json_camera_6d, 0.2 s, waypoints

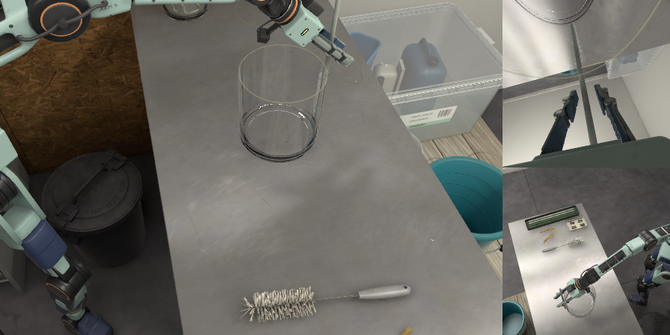R 198 -259 1099, 69 29 66, -26 -76 60, 41. Camera 926, 1 -63 -78
{"arm": {"position": [0.198, -0.259, 1.099], "rotation": [-0.675, 0.586, 0.448, -0.259, -0.757, 0.600], "gripper": 0.041}}

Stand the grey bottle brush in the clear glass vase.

{"arm": {"position": [0.197, -0.259, 1.099], "rotation": [-0.676, 0.586, 0.447, -0.259, -0.757, 0.600], "gripper": 0.060}}
